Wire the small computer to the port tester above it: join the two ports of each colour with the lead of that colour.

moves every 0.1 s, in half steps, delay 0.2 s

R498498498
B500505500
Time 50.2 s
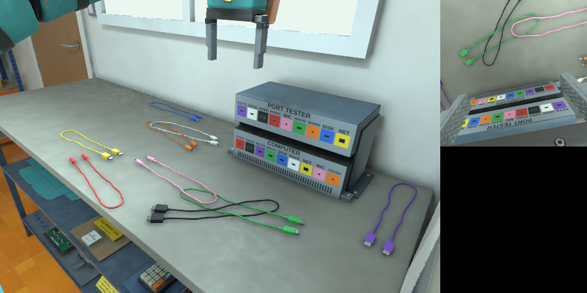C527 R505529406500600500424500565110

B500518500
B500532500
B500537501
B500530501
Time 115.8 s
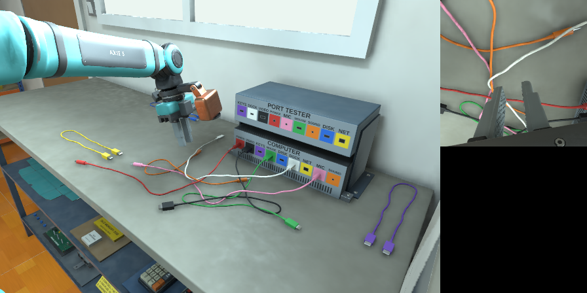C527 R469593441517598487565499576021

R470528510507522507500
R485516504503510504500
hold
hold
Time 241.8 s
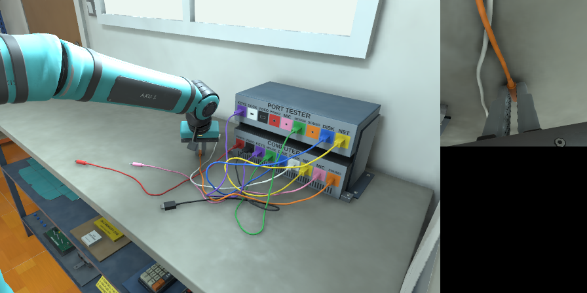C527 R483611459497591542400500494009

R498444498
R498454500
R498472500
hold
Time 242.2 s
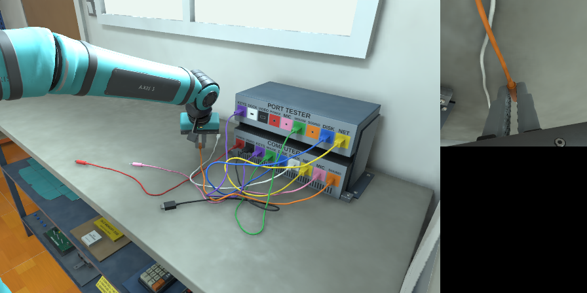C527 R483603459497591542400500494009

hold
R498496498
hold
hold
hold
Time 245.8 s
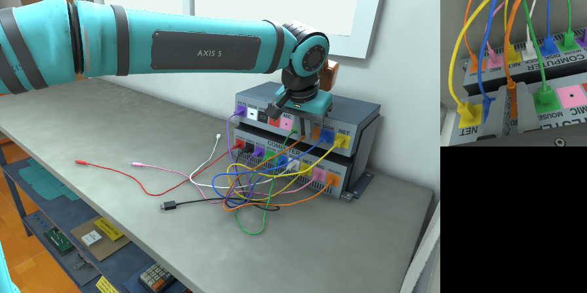C527 R550572410528591532424500565009

hold
hold
hold
R496498501
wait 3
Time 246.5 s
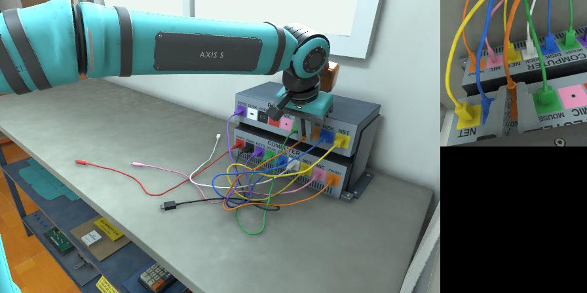C527 R550573410528590532424500565009

hold
R500496502
R501496504
R503496506
R505498507
R507496509
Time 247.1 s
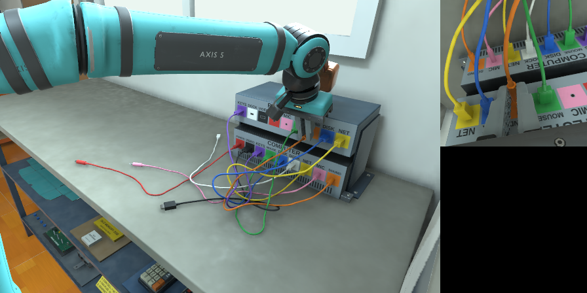C527 R551573411528590532424500565009

R509496511
R505496511
hold
hold
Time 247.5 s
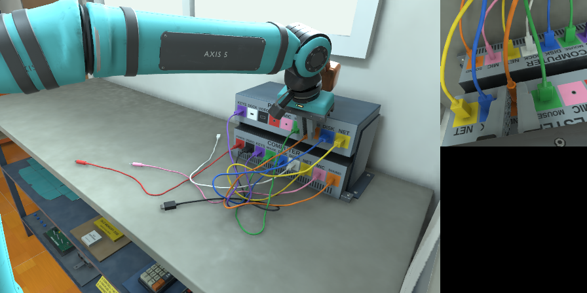C527 R552573413527591532424500565009

R500498502
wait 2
R505498509
R508498513
R514498518
R512498518
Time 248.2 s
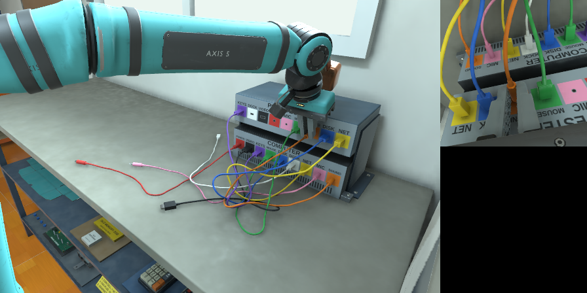C527 R553573413527591532424500565009

R512498518
hold
hold
hold
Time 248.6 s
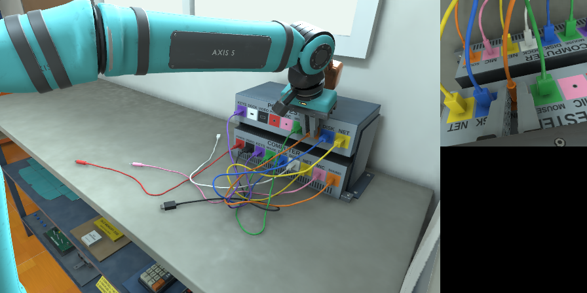C527 R554573415527591531424500565009

R501498504
R498498500
R496498500
R496498498
hold
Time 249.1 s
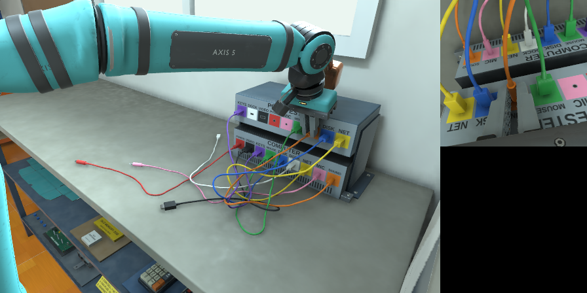C527 R554573415527591532424500565009

hold
R496498500500500500510
hold
hold
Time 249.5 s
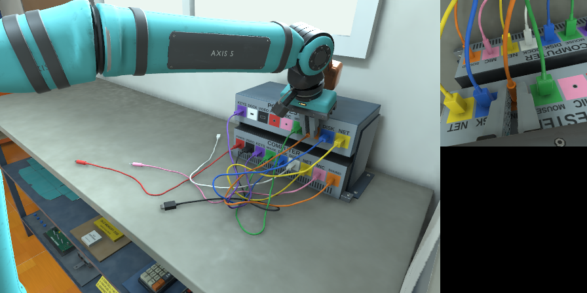C527 R554573415528591532424500565009

hold
R492480497
R483452494
R465422504500494498500
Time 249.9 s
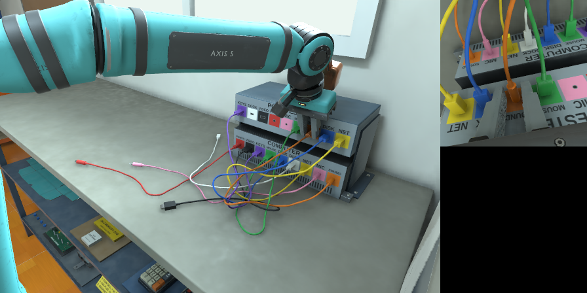C527 R554572414527591532424500565019

R442398527500486498500
R424398561500478500504
R408412591498474504500
R399436612493474507500
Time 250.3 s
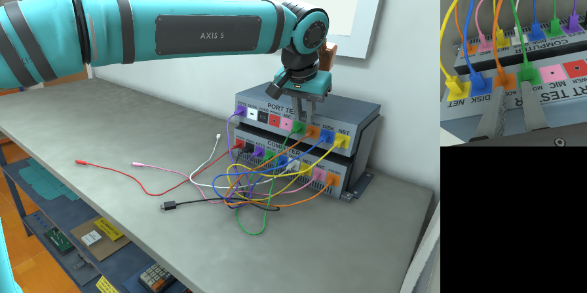C527 R544557420525591534419500559023

R394454626489474509500
R391466630485476510500
R391474631483478510500
R393488632481480510500
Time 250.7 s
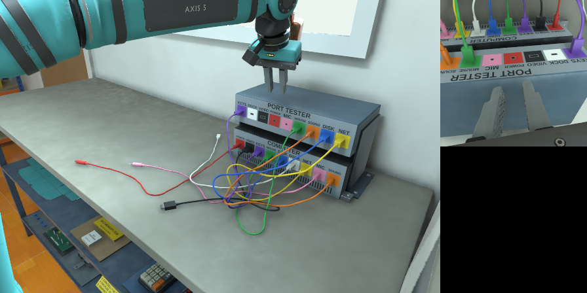C527 R529549437518593532412500548023

R395504634481478510500
R401528633483478510500
R411554632485478508500
R426582624489478505500
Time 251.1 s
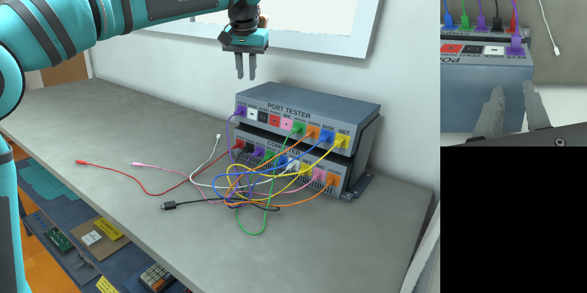C527 R512549459509597523407500537023

R442608612494478503500
R457626599498480502500
R469638589502480502500
R478644580504482500500
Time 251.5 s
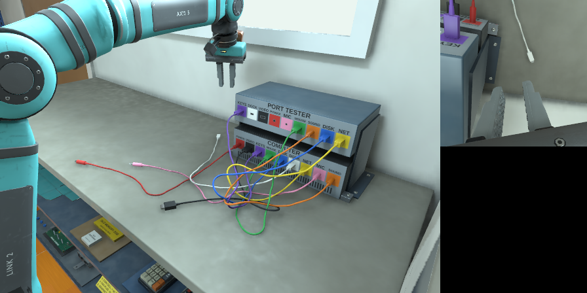C527 R502565478505598518403500525023

R483646570504484500500
R485634559504486500500
R489612543502490500500
R493578525502494500500
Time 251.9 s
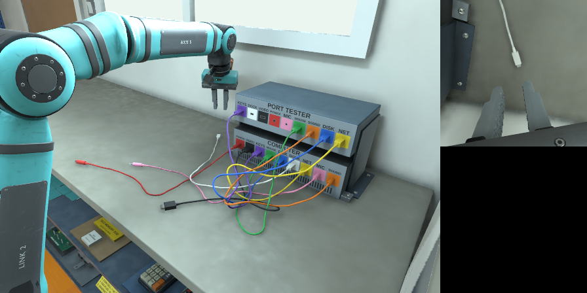C527 R498592492503598520401500515023

R497542510
hold
hold
hold
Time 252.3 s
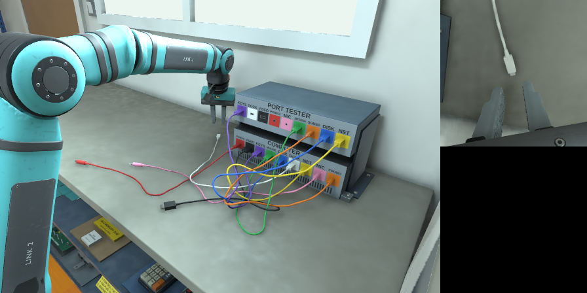C527 R497599494502598520401500513023

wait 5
R500518488500498498500
R499538480
R499554480500498500500
R498556486
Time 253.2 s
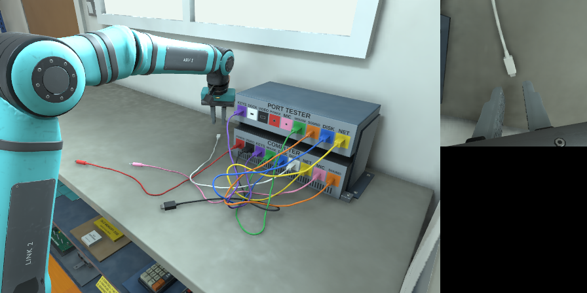C527 R497602493503598521401500513023

R499548494
R499536496
R500520498
hold
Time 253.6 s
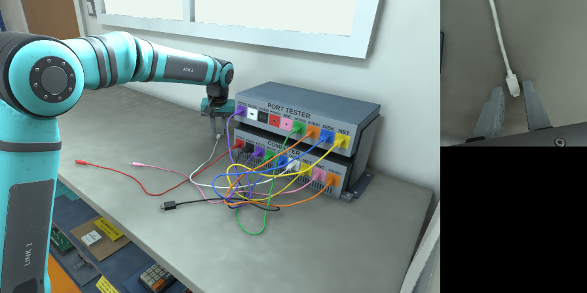C527 R497610491502598520401500512023

hold
hold
R498498498500500500477
hold
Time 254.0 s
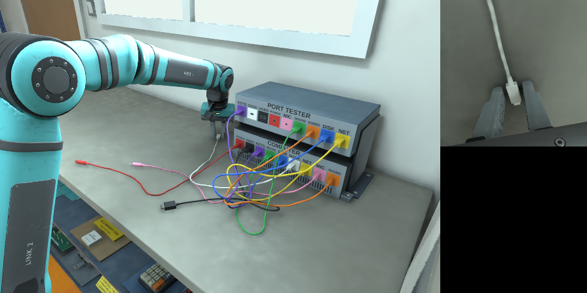C527 R497612491502598520401500512023

hold
hold
hold
hold
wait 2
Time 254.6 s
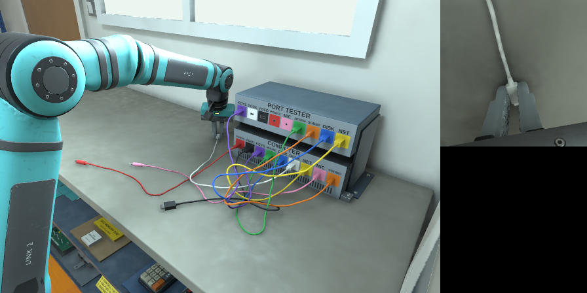C527 R497612491502598520401500512012

R500492498
R500482498
R500468498
R500454498
R500446498
R500444498
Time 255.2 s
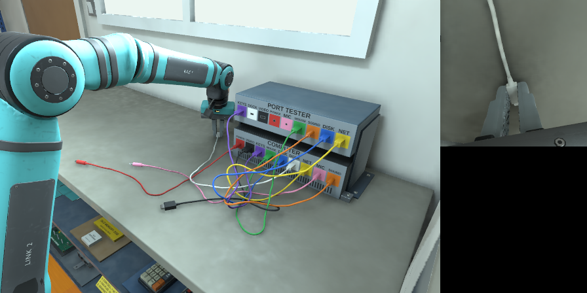C527 R497609491502598520401500512012

R498454498
hold
R498486498
hold
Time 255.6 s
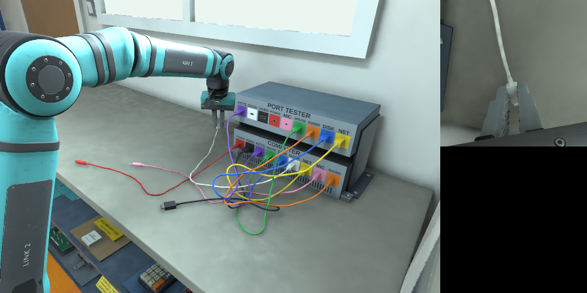C527 R497601491502598520401500512012

R500496498
hold
R499492496
R494468485500502500500
R486436468500506500500
R475404438500510500500
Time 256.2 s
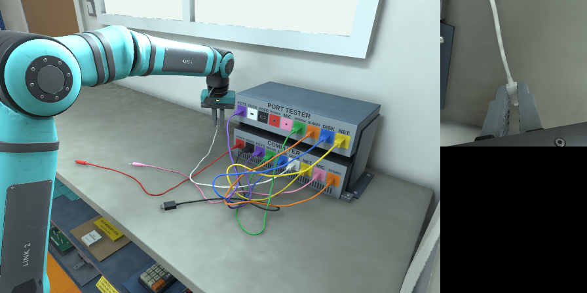C527 R497601491502598520401500512012

R465386413500516500500
R459380392500520500500
R463380378500524500500
R480388369498530500500
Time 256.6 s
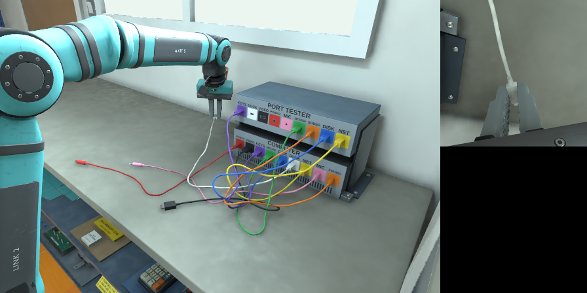C527 R492583479504598520402500520012

R501394361498534500500
R532410357498540500500
R560428358498544500500
R586468376498546500500
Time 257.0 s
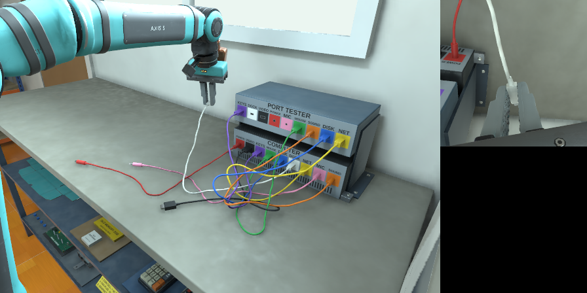C527 R491568460507598519406500535012

R603508400498546500500
R602542442498538500500
R591560479498526500500
R568558506498514500500
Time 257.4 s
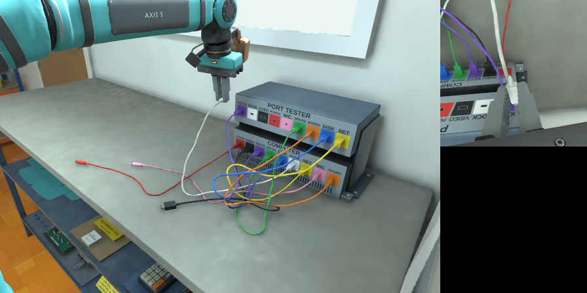C527 R507564440511598517420499560012

R546546518
R524526515500504498500
R511510507
hold
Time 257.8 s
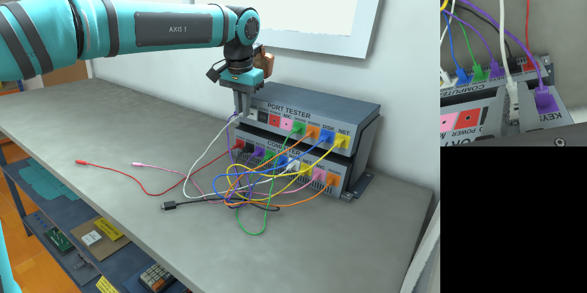C527 R516572441512598515423500564012

hold
hold
hold
hold
R500498502
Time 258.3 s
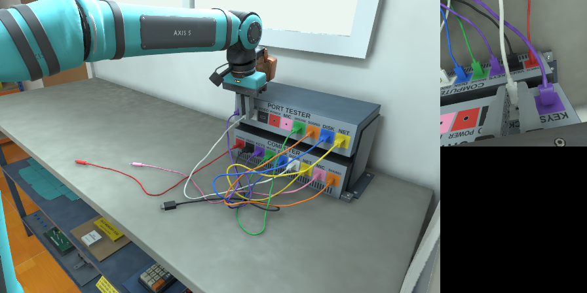C527 R517573442513598515424500565012

R501498504
R503498506
R505498507
R507498509
R509498509
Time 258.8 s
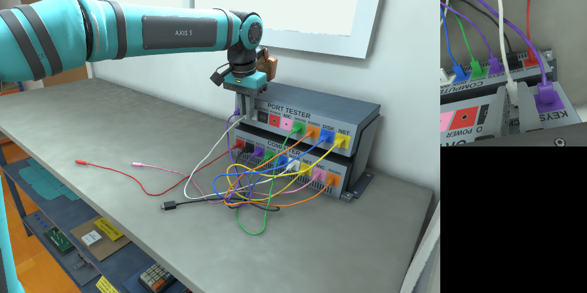C527 R517573443513598515424500565012

R507498509
hold
hold
hold
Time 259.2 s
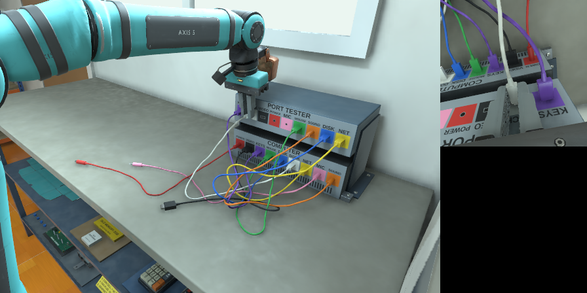C527 R518573444512598514424500565012

R498498498
R493500491
hold
hold
R495500493
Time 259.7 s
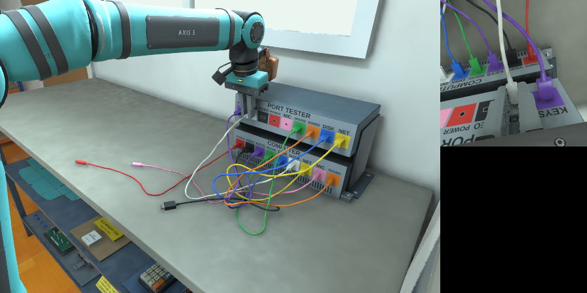C527 R518573444514598516424500565012

R498500498
R502500502
R505500505
R505500507
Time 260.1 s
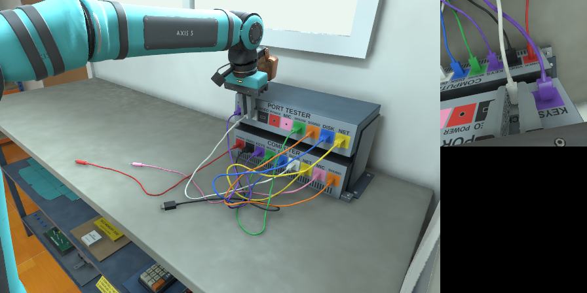C527 R518573444514598516424500565012

hold
hold
R500500498
R495500493
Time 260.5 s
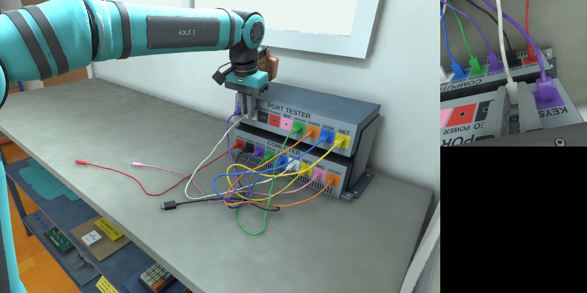C527 R518573444512598514424500565012

R493498491
R493496491
R495496493
R498496498
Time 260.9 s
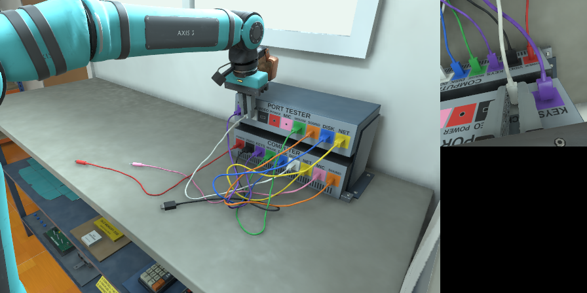C527 R518573444514598516424500565012

R502496502
R505496507
hold
hold
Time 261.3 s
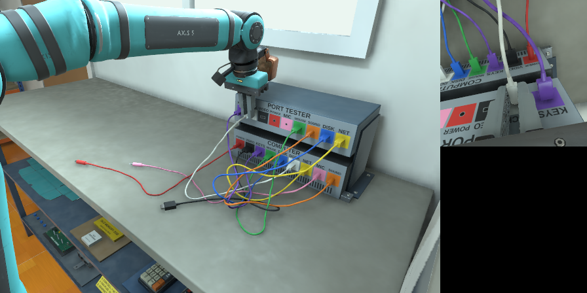C527 R518573444513598515424500565012

hold
R500496498
R495496493
R491498493
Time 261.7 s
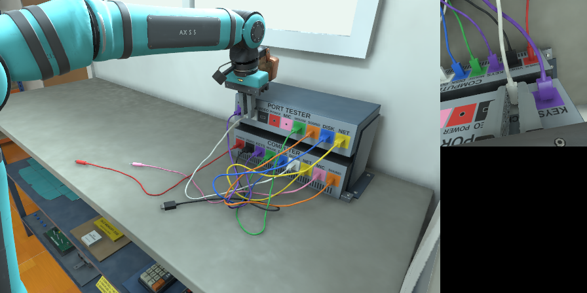C527 R518573444512598514424500565012

hold
R492498497
R496498500
R500498504
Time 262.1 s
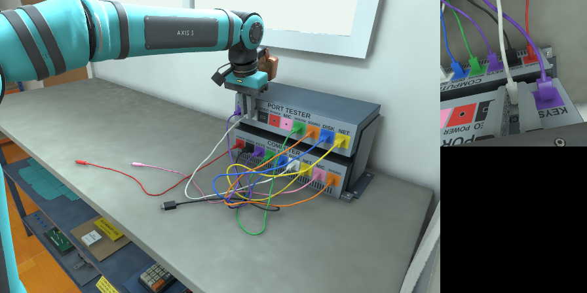C527 R518573444514598516424500565012

R503498508
hold
R503498508
hold
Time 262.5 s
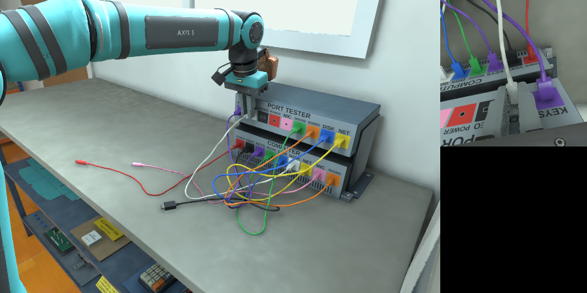C527 R518573444513598514424500565012

hold
R489498489
R473498470
R462498453
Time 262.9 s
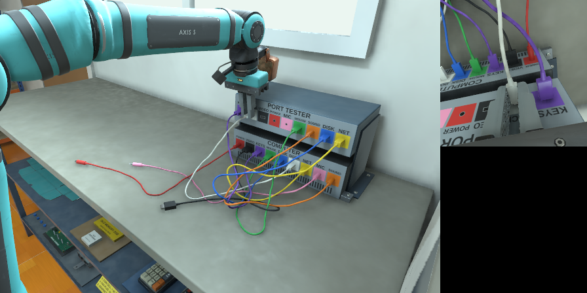C527 R518573444512598514424500565012

R454498446
R468498462
hold
hold
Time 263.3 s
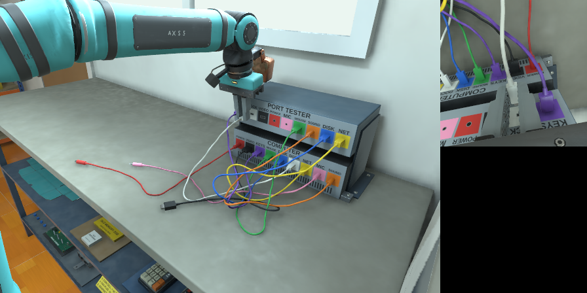C527 R513573438513598515424500565012

hold
hold
hold
hold
R510496513
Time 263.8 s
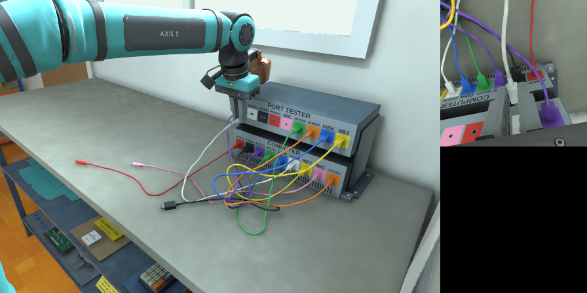C527 R512573436513598515424500565012

R521496525
R528498534
R527500530
R516498518
R507496509
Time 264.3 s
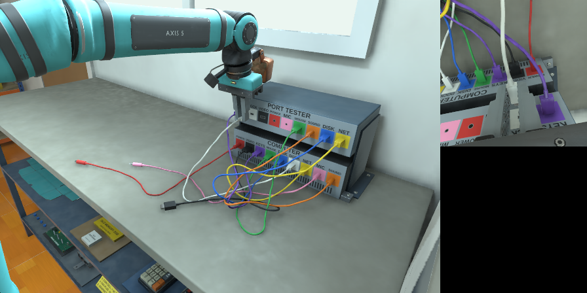C527 R515573440513598515424500565012

hold
hold
hold
hold
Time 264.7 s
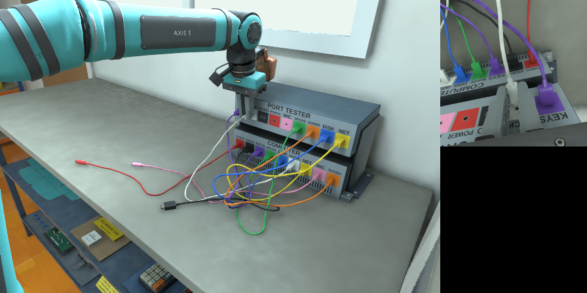C527 R517573442513598515424500565012

R502498498
R504498499
R506498503
R507498505
R507498509
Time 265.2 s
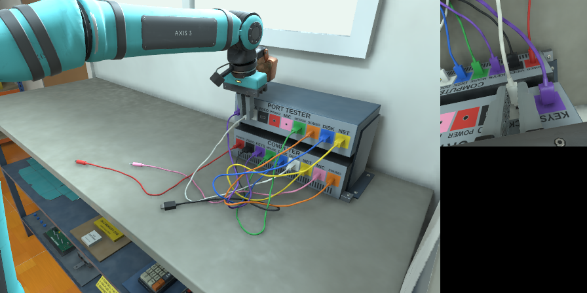C527 R517573442513598515424500565012

R509498509
R507496509
hold
hold
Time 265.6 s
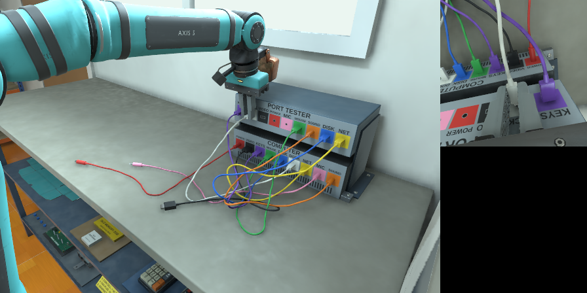C527 R518573443512598514424500565012

hold
R500498502
R497498496
R493500495
R491500495
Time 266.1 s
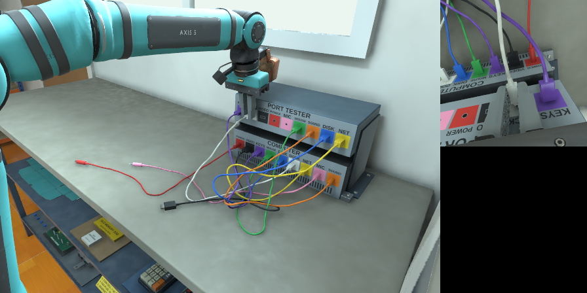C527 R518573443512598514424500565012

R492500499
R498498502
R505498509
R509498511
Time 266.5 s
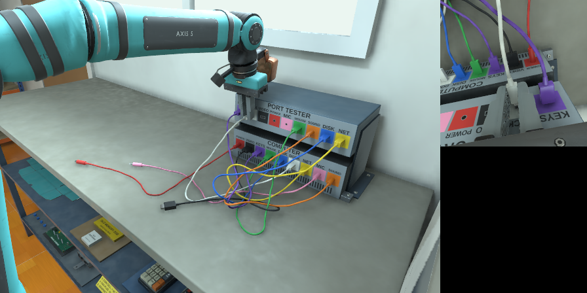C527 R517573443513598515424500565012

R507498509
hold
hold
R502498500
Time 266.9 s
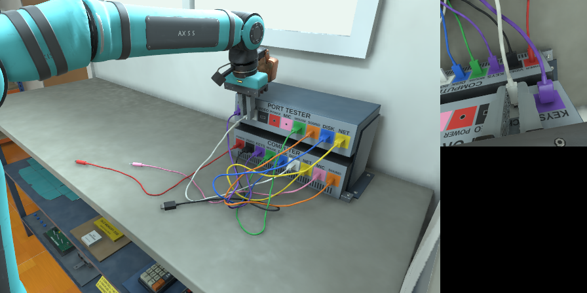C527 R518573443512598514424500565012

R497498496
R495494493
R493490493
R497488496
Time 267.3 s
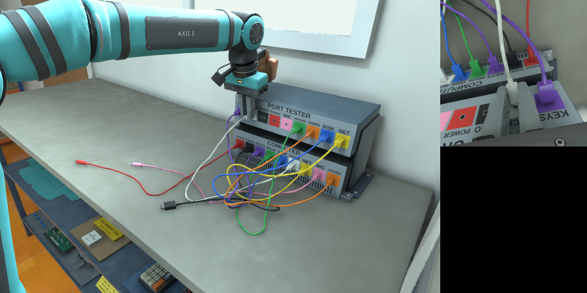C527 R518574443513598515424500565012

R500490500
R505494507
R509498511
R507498509
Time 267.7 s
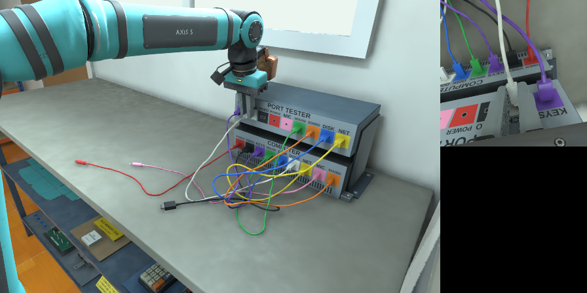C527 R518572443513598515424500565012

hold
hold
R500498502
R497500496
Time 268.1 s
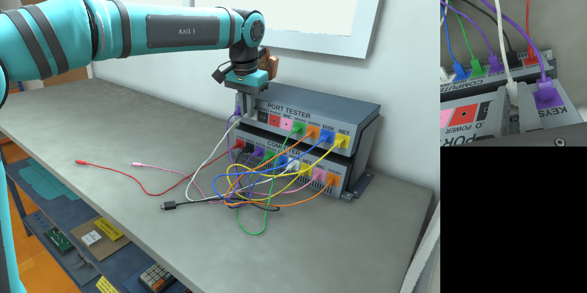C527 R518572443512598514424500565012

R495502491
R497506490
R499504494
R502502500
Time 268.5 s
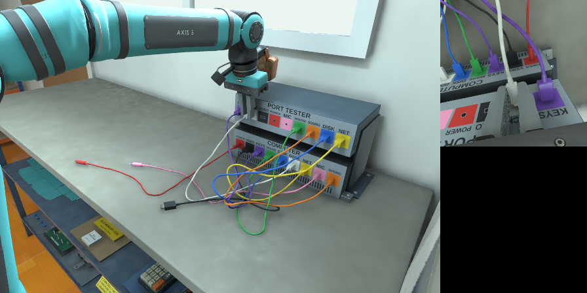C527 R518573443513598515424500565012

R507498507
R509498509
R507498509
hold
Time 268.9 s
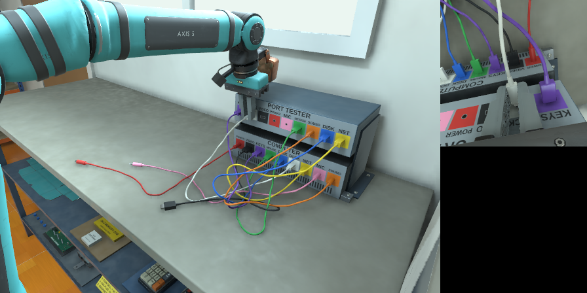C527 R518573443512598514424500565012

hold
R502498500
R495498495
R490498497
R486498498
